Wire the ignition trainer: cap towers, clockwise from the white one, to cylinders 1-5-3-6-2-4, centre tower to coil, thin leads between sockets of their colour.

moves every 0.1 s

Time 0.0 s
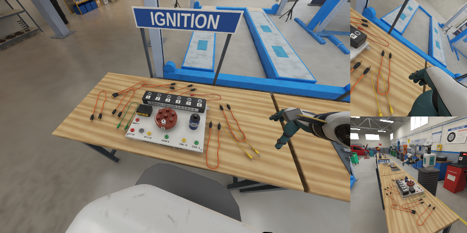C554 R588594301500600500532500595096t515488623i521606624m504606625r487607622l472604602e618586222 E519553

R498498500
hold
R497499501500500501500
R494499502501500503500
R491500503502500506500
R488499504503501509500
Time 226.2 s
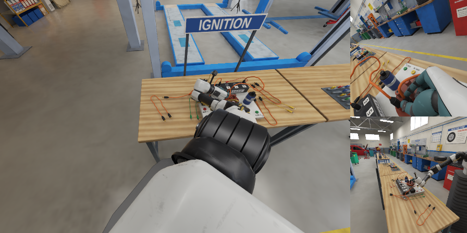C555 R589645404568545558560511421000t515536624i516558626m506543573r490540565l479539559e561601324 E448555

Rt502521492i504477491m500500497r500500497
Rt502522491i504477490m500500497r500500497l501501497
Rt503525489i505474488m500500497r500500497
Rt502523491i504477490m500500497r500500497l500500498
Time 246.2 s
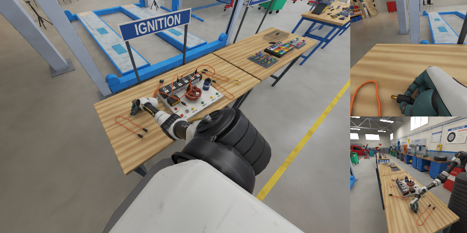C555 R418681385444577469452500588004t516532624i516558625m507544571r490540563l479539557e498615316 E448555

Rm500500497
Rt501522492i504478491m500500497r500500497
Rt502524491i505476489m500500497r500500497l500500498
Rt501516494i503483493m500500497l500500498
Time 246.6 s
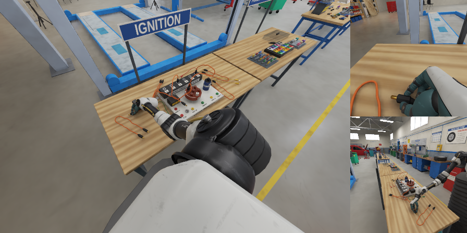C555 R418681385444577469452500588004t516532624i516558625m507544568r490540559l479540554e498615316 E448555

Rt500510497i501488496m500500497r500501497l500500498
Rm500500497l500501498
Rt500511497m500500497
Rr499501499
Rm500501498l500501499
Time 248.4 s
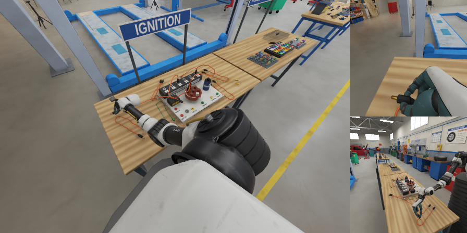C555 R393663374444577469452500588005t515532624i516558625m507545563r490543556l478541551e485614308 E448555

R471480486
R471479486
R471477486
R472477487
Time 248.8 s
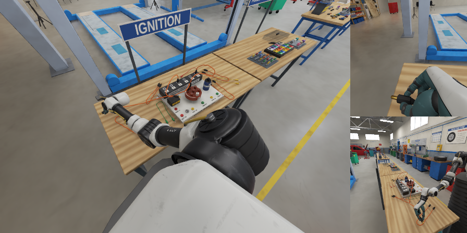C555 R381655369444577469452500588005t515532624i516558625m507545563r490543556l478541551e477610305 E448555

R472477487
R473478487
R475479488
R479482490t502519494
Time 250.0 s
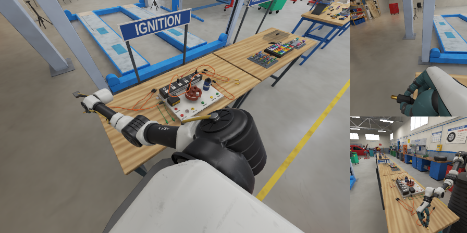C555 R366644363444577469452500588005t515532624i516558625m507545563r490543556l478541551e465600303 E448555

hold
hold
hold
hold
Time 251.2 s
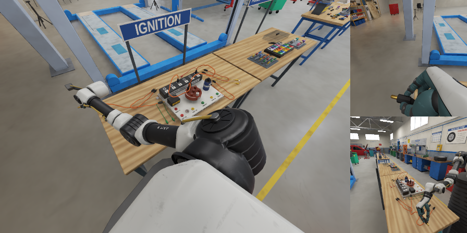C555 R365631364444577469452500588005t515532624i516558626m507545563r490543556l478541551e464598303 E448555

R497458501
R497457501t503520493i503480492
R498456502t504524491i505476490
R500456502t504528488i505473487
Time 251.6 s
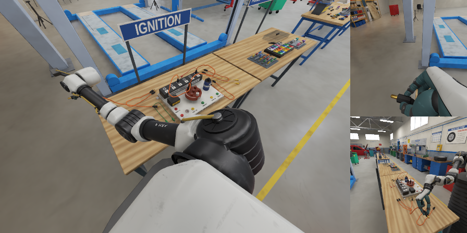C555 R363613365444577469452500588004t516532624i516558626m507545563r490543556l478541551e462594304 E448555

R502457501t504531486i506469484
R503457501t504535483i507466481
R504457501t505537481i508463478
R506456501
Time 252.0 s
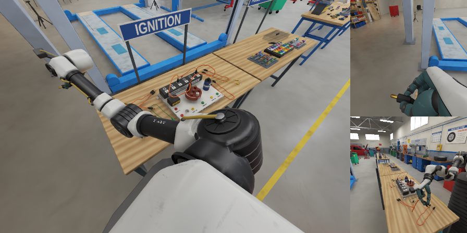C555 R365595366444577469452500588004t516533624i516558626m507545563r490543556l478541551e459588307 E448555

R507456501i508463478
R508458501
R508457502
R509458502
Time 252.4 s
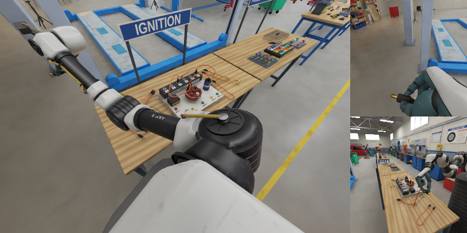C555 R368578367444577469452500588003t516533624i516558626m507545563r490543556l478541551e458581310 E448555

R511459502
R513459502
R513458503
R514459503
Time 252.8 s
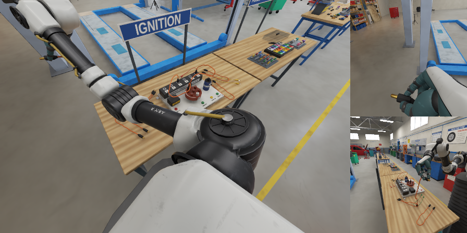C555 R373561369444577469452500588003t516533624i516558626m507545563r490543556l478541551e457573314 E448555

R515459504
R516459504
R516460503
R515463503
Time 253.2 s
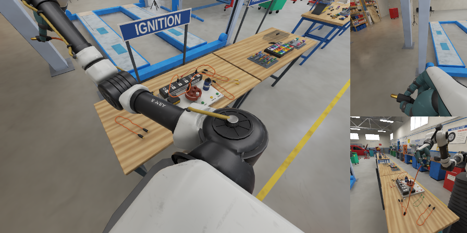C555 R380544372444577469452500588003t516533624i516558626m507545563r490543556l478541551e457564319 E448555

R514465502
R512471502
R509477501
R505487500t504534483i508465480
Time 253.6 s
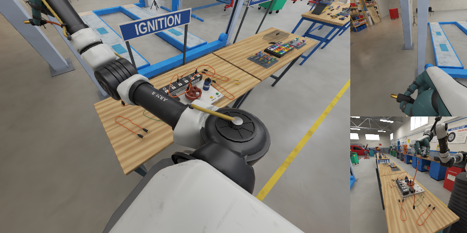C555 R384534373444577469452500588003t516533624i516558626m507545563r490543556l478541551e458556322 E448555

Rt503527489i506472487m500500499r500500499l500501500
Rt502519493i504480491l500501499
Rt501517495i503481493
Rt501517494
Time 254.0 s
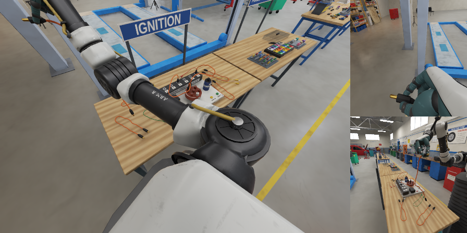C555 R385534373444577469452500588005t516532624i516558626m507545562r490543555l478542550e459555322 E448555

Rm500500501l500500501
hold
R500498497
hold
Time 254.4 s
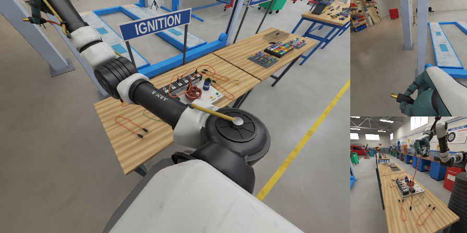C555 R385534373444577469452500588004t516533624i516558626m507545562r490543555l478542551e458555322 E448555

hold
hold
hold
hold
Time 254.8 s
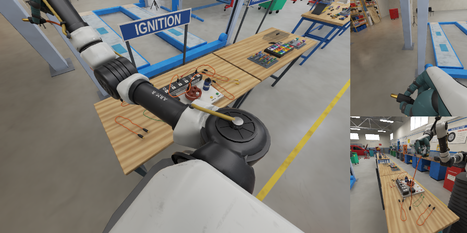C555 R384534373444577469452500588004t516533624i516558626m507545562r490543555l478542551e458555322 E448555

hold
hold
hold
hold
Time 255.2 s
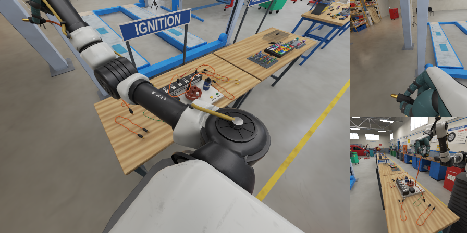C555 R384534373444577469452500588004t516533624i516558626m507545562r490543555l478542551e458555322 E448555

hold
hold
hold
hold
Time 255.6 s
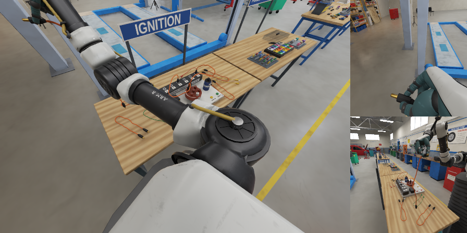C555 R384534373444577469452500588004t516533624i516558626m507545562r490543555l478542551e458555322 E448555

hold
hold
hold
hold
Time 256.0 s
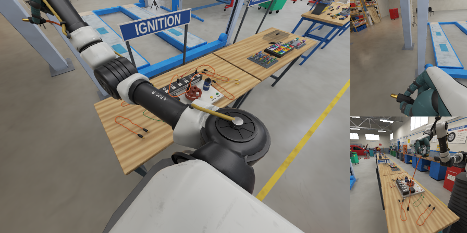C555 R384534373444577469452500588004t516533624i516558626m507545562r490543555l478542551e458555322 E448555

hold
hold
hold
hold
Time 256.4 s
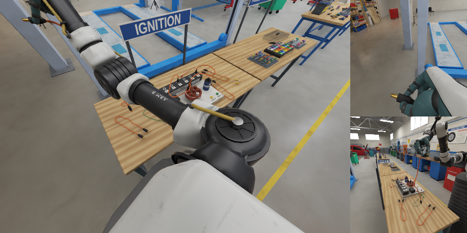C555 R384534373444577469452500588004t516533624i516558626m507545562r490543555l478542551e458555322 E448555

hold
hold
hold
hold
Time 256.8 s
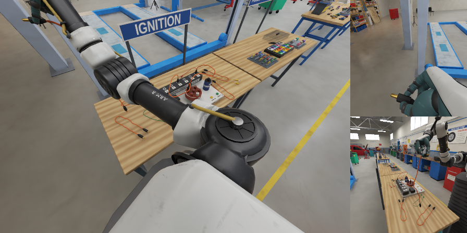C555 R384534373444577469452500588004t516533624i516558626m507545562r490543555l478542551e458555322 E448555

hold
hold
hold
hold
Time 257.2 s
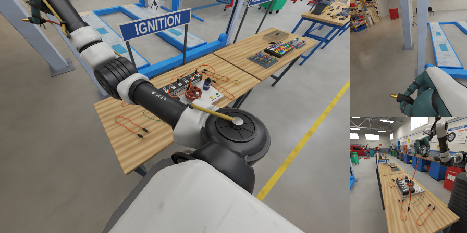C555 R384534373444577469452500588004t516533624i516558626m507545562r490543555l478542551e458555322 E448555

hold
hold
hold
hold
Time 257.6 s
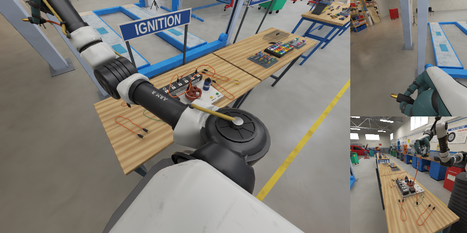C555 R384534373444577469452500588004t516533624i516558626m507545562r490543555l478542551e458555322 E448555

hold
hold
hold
Rt500517494i504480492
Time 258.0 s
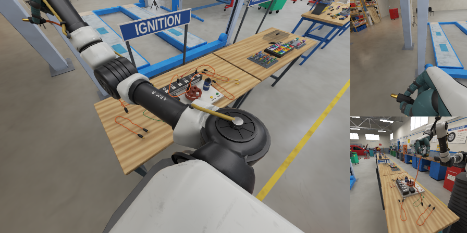C555 R384534373444577469452500588004t516533624i516558626m507545562r490543555l478542551e458555322 E448555

hold
hold
hold
hold
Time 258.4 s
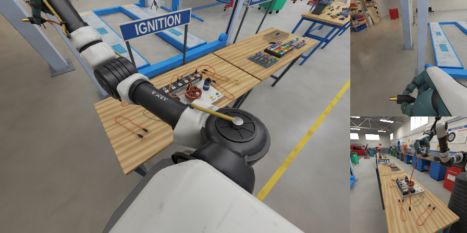C555 R384534373444577469452500588004t513533624i519558626m507545563r490543555l478542551e458555322 E448555

Rt504517495
hold
hold
Rt505517494
